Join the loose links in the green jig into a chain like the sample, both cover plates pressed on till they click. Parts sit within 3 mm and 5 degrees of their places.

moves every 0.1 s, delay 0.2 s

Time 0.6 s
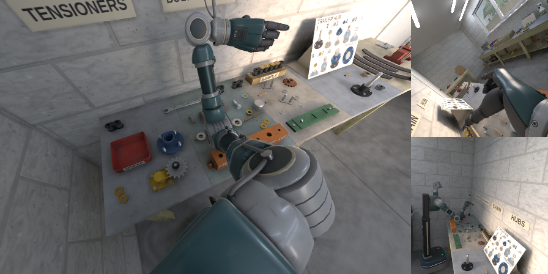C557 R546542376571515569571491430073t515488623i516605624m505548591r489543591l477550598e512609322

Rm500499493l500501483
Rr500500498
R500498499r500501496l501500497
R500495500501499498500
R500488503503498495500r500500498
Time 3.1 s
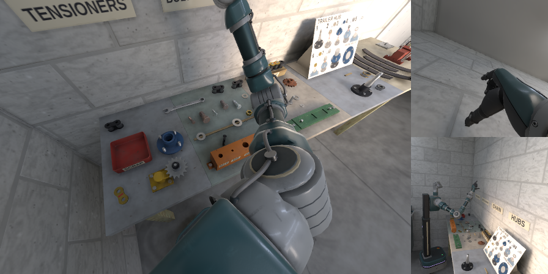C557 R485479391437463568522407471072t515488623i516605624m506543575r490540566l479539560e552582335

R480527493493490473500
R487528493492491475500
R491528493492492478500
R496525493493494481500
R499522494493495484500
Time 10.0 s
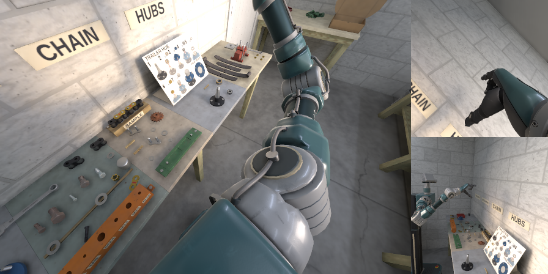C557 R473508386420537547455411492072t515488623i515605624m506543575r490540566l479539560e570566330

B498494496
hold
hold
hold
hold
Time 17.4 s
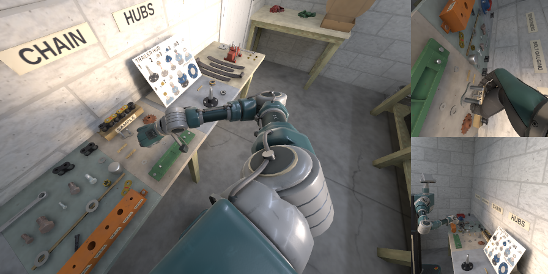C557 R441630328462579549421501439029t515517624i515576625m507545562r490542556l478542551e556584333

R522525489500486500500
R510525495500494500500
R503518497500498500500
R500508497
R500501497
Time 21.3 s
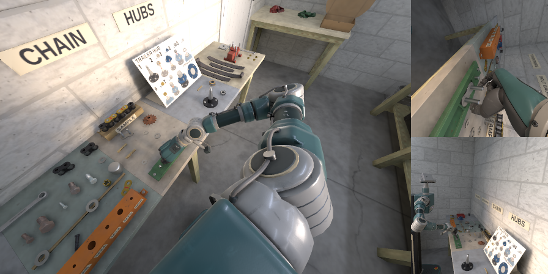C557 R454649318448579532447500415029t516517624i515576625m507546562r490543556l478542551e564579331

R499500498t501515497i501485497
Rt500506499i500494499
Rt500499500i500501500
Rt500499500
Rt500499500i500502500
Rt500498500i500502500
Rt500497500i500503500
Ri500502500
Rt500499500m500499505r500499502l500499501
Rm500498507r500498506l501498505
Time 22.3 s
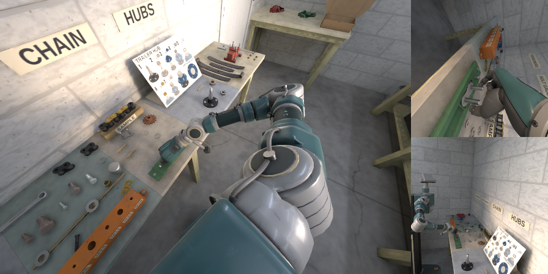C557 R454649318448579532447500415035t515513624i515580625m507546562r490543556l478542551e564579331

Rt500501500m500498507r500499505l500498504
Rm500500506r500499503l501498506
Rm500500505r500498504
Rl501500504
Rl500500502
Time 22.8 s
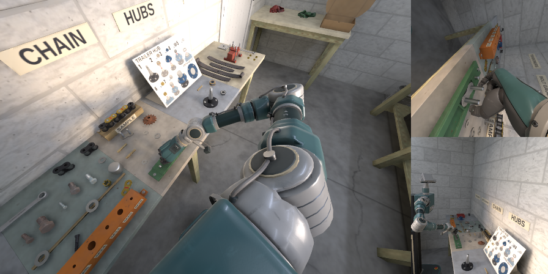C557 R454649318448579532447500415034t515513624i515580625m507544571r490541561l478539556e564579331

Rr500500502
R500499499
Rr500501501
Rr500501501
R500499498
hold
R500496498
R500488498
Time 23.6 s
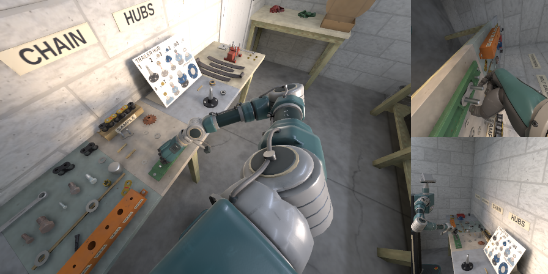C557 R454649318448579532447500415034t515513624i515580625m507543574r490540566l478539559e564579331

R496480499t500496500i500504500
R489474503501501500500
R476474510501503500500
R460481520501507502500
R448490526500510504500
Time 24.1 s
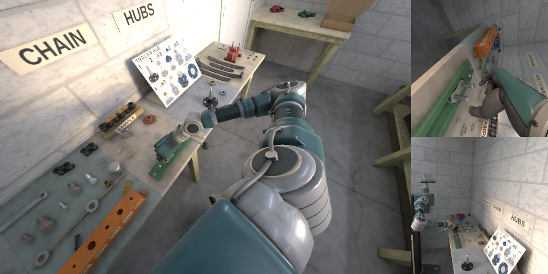C557 R451640320449579533446501416038t515510624i515584625m507543574r490540566l478539559e564577332

R444495529496511506500
R444496529494512507500
R444497530493512507500e456514504
R444500529495513504500
R443502528500516499500
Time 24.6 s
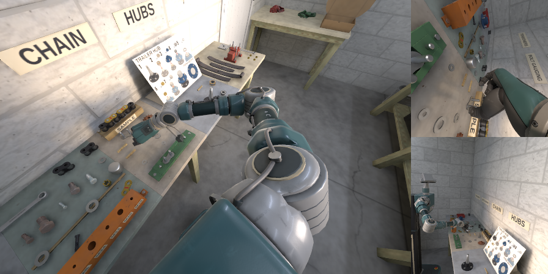C557 R424636335449577538432491427039t515509624i515584625m507543574r490540566l478539559e545585336

R444504526504517495500
R448506524507515493500
R459512519508511494500
R476517511
R492518504503502499500
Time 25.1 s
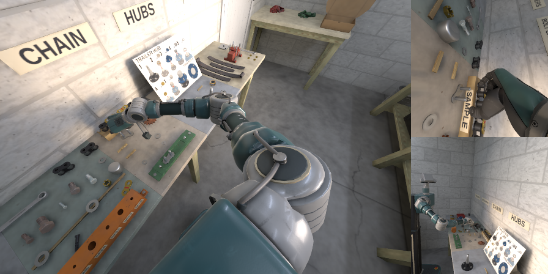C557 R396638350465578552415497447039t515509624i515584625m507543574r490540566l478539559e516590335

R500511500
hold
hold
hold
R500511500500498500500
R500522501500496500500
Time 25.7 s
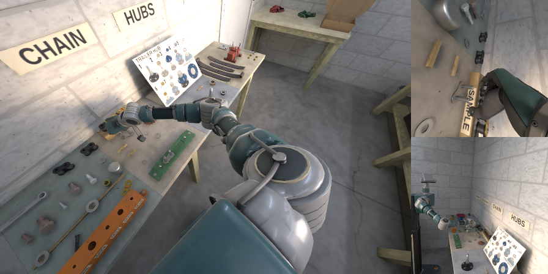C557 R392643353468576556413500450039t515509624i515584625m507543574r490540566l478539559e507592331

R500522500
R500514498500498500500
R501507498
hold
hold
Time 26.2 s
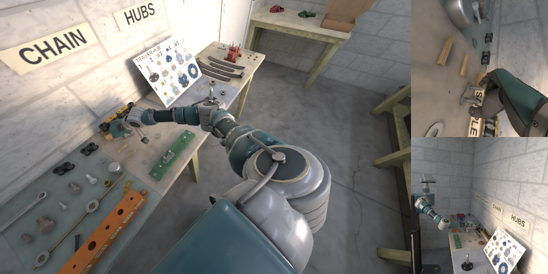C557 R391652353466577554416500446039t515509624i515584625m507543574r490540566l478539559e506594330

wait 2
R501499498t500504500i500497500
Rt500509500i500491500
Rt500512500i500488500
Rt500511500i500488500
Rt500501500i500498500
Rt500507499i501492499m500500498r500500498l501500499
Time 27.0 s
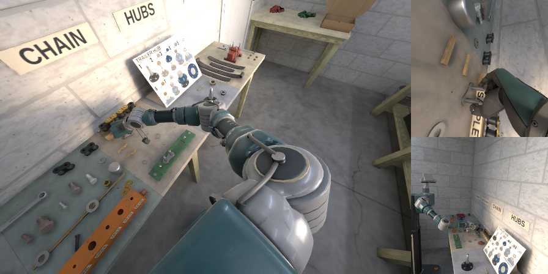C557 R392652353465577554416500446030t515516625i515578625m507543574r490540566l478539559e506594330

Rt501514497i502485497m500500497r500500497l501500497
Rt501517497i502483497m500500497
Rt501519496i502481496m500500497r500500497l501501497
Rm500500497r500500497l501501497
Rm500500497
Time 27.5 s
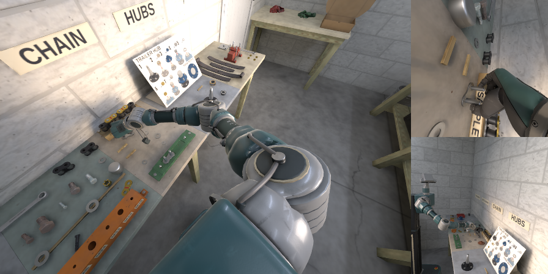C557 R392652353465577554416500446028t515516624i515576625m507544571r490540563l479539557e506594330

Rt501518497m500500497r500500497l500500498
hold
R500498498m500500497r500501497l500500498
R500495498
R500491498
R500484498t501519497m500501498r500501499l500501499
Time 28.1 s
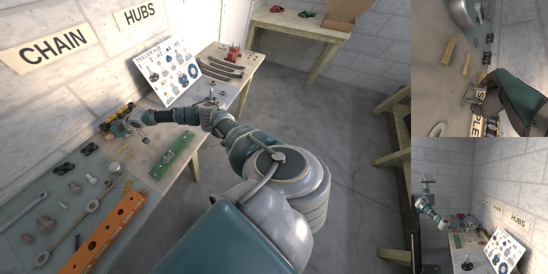C557 R392652353465577554416500446028t515517624i515576625m507544566r490540559l479540553e506594330

R501479498
R507472497
R516469494500499500500r499501499l500501499
R532470491500495500500
R547475488500492500500
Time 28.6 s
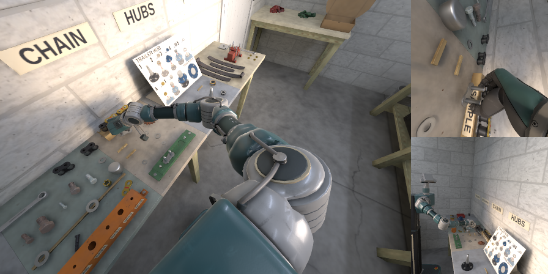C557 R393644353465577554416500446028t515517624i515576625m507545563r490541557l479541551e509591332

R556482487500490500500
R558488485500488500500
R558493484500488499500e556481502
R558495485500488499500e555480498
R558498485499488500500e554481493
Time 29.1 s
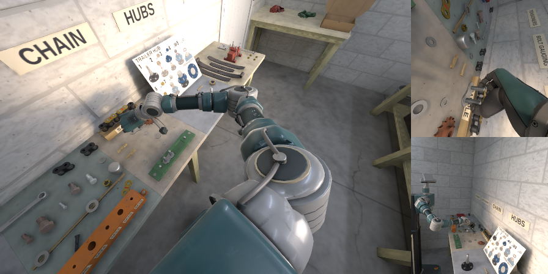C557 R419632346457576548426500433028t515517624i515576625m507545563r490542556l478542551e540582338

R558502485499487500500
R558505485499488500500
R557508486500489500500
R551513487500491500500
R542518489500494500500
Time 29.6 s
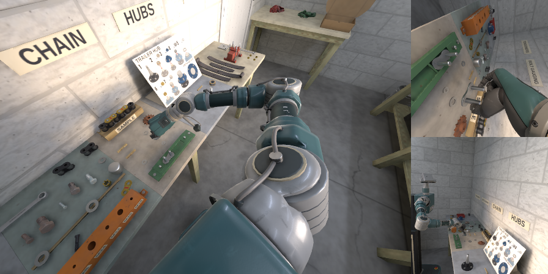C557 R447632340448577538440500420028t515517624i515576625m507545563r490542556l478542551e562574333

R525521493
R510521496
R501514498
R500505499
hold
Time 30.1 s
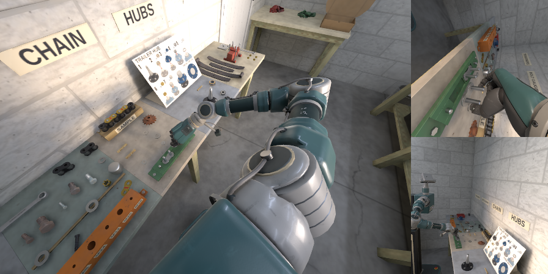C557 R464641335445577533448499415028t515517624i515576625m507545563r490542556l478542551e574571327

hold
R499503495499500497500
R498507494499500494500
R497508495500500492500
R497506498500500492500
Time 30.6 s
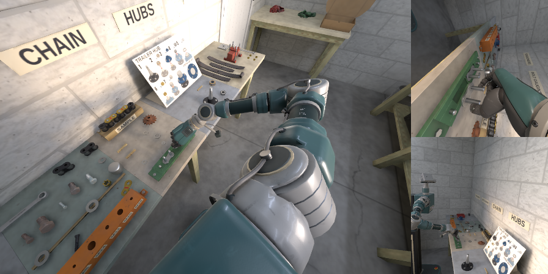C557 R465643335446578533448500415028t515517624i515576625m507545563r490542556l478542551e574572328

R497505498500500492500
R497505498500501493500
R498504499500501495500
hold
R498500498
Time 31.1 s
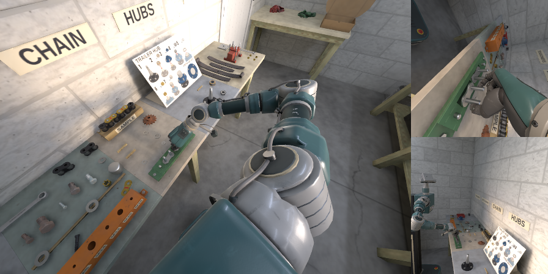C557 R464647334458585532448507415028t515517624i515576625m507545563r490542556l478542551e569574330

R497499498
R497500498499500501500
R499500499498500502500e500497501
R502501499498500505500e504498498
R503501499499500508500
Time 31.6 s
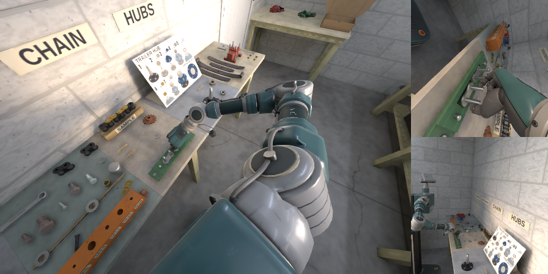C557 R463648334459585532448507415029t515516625i515576625m507545563r490542556l478542551e567575331

R505502498501500510500
R504502497504500510500
R503502497504500506500
hold
hold
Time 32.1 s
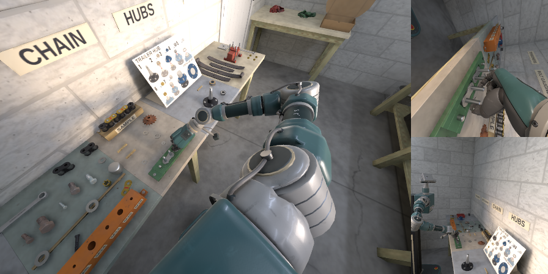C557 R464649334448579532447500415029t515516625i515576625m507545563r490542556l478542551e572575328

hold
Rt500510499i501491499
Rt499500500i500499500
R499500499t500499500i500501500
Rt500499500i500501500
Rt500498500i500502500
Rt500497500i500502500
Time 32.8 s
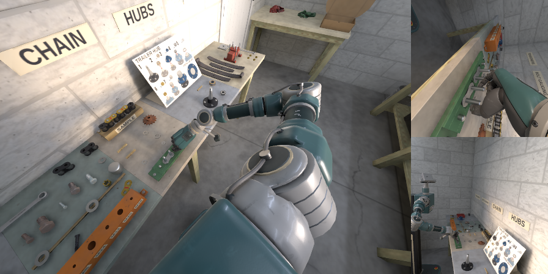C557 R464650334446577533447500415031t515515625i515577625m507545563r490542556l478542551e572575328

Ri500502500
Rt500499500m500499503r500499502l500499502
Rm500500506r500499504l500499503
Rt500501500m500500506l501497504
Rm500500506r500499506l501499505
Rm500499505
Rm500499504r500500504l500500503
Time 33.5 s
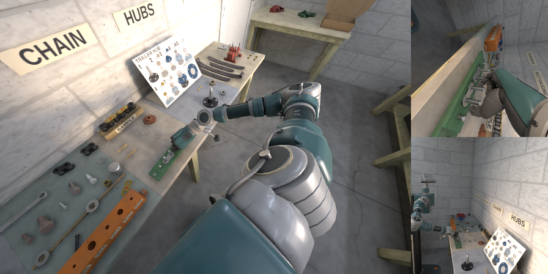C557 R464650334446578533448500415034t515512625i514580625m507544569r490541560l478539554e572575328

R500495498r500500502
R500487498r500500502l500500502
R499478500t500505500i500495500
R498471504500501500500
R497471514497508501500t500505500
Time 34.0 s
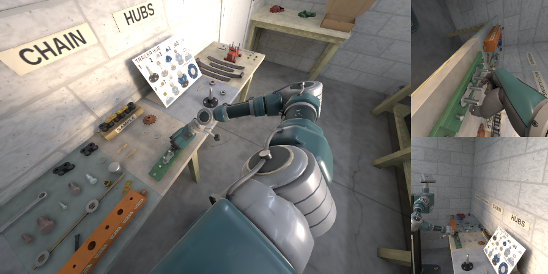C557 R464647334446578533447500415034t515513625i515580625m507543574r490540565l478539558e573574328

R495478528494520502500t501505499i501495499
R493486537493527503500t500501500i501500500
R492491538493529504500i500501500
R493495535494528504500
R494496530496524504500
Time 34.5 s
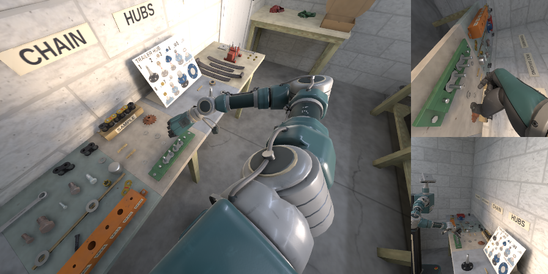C557 R463636346453579540429493430023t515520624i515573625m507543574r490540566l478539559e575569328

R495497527497521505500
R495498524498517504500
R496499521499511503500
R497499515500506501500
hold
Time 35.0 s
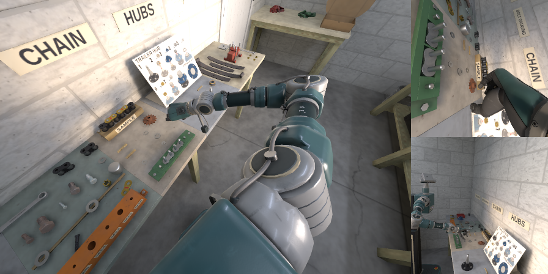C557 R460634363466579550408482466026t515518625i515575625m507543574r490540566l478539559e572571329

hold
hold
hold
hold
B500506503
B499515507
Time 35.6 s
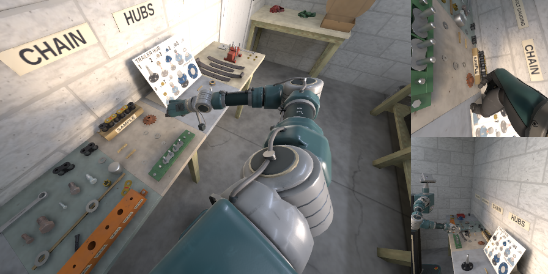C557 R460634368468579552406481471026t515518625i515575625m507543574r490540566l478539559e571572329

B499527512
B498538517
B498548521
B497556524
B497561527
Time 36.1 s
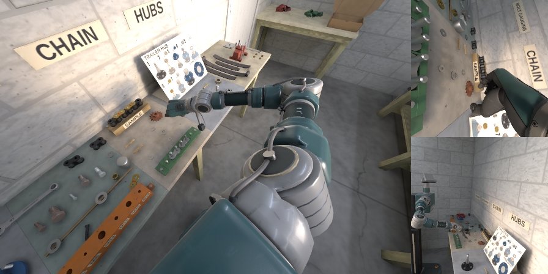C557 R459634367468579552406481471026t515518625i515575625m507543574r490540566l478539559e570572328

B496564529
B496566530
B496567530
B496566529
B496562528
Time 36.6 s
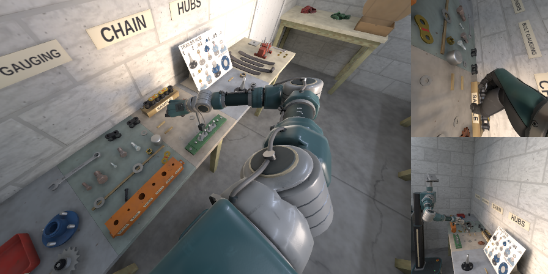C557 R459634367468579552406481471026t515518625i515575625m507543574r490540566l478539559e567572327

B496556525
B497549522
B498541518
B499531514
B499520509
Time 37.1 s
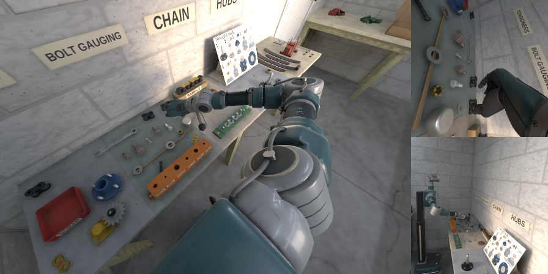C557 R460634368468579552406481471026t515518625i515575625m507543574r490540566l478539559e570572329

B500509504
hold
hold
hold
hold
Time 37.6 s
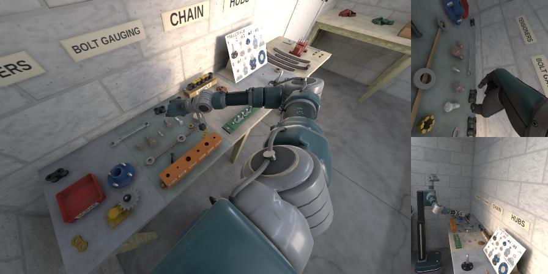C557 R460634368468579552406481471026t515518625i515575625m507543574r490540566l478539559e572572330

R498499496
hold
hold
hold
R498498507499502499500
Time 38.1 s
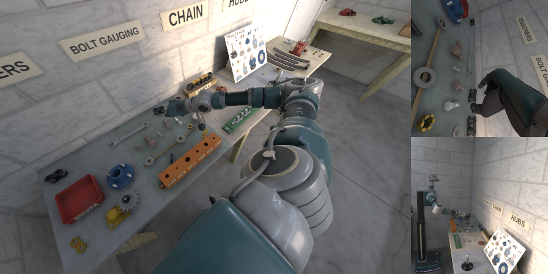C557 R460634368468579552406481471026t515518625i515575625m507543574r490540566l478539559e571572329

R496497517496504498500
R494497526491510499500
R494497534487517500500
R493497543485526507500
R492497550487533514500
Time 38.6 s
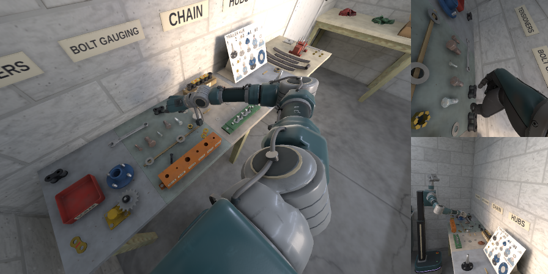C557 R458633375473583549404481479026t515518625i515575625m507543574r490540566l478539559e567573331

R492501549491535512500e476538497
R492503546495535505500e467544496
R493505537499532494500
R493504528502527485500
R493504521504523479500
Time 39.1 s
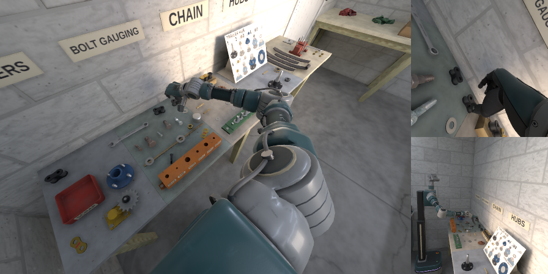C557 R454634399485590542413468537026t515518625i515575625m507543574r490540566l478539559e554587332

R493506518505520476500
R493509516506517476500
R494512515506513479500
R496516510505508485500
R499519504503504492500
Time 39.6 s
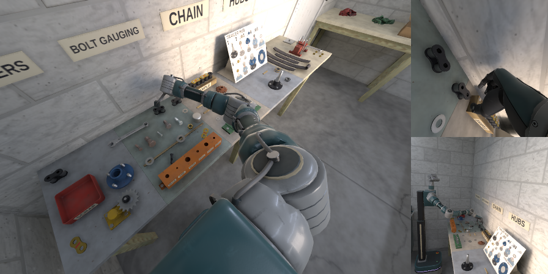C557 R453637413534583543428493569026t515518625i515575625m507543574r490540566l478539559e526593334

R500514500
R500505499501500499500
hold
hold
hold
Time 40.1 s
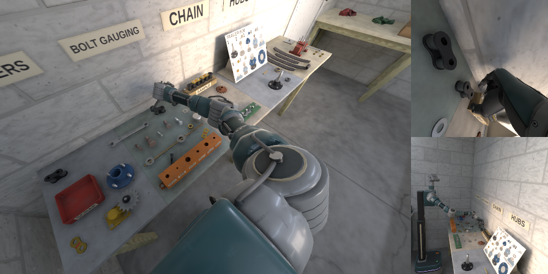C557 R453644416549576544433500575026t515518625i515575625m507543574r490540566l478539559e515594332

hold
R501499499
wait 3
R499500502500501500500
R497503505
R497509503500501500500
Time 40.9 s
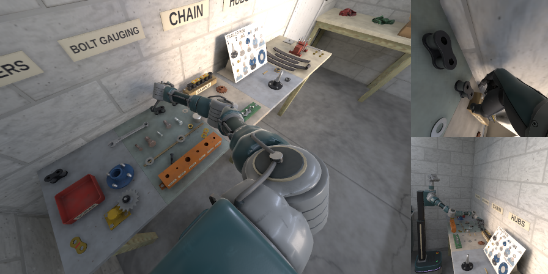C557 R453644416549575544433500575026t515518625i515575625m507543574r490540566l478539559e514594332

R499514499
R500515498
R500512498
R500506498
R500501498
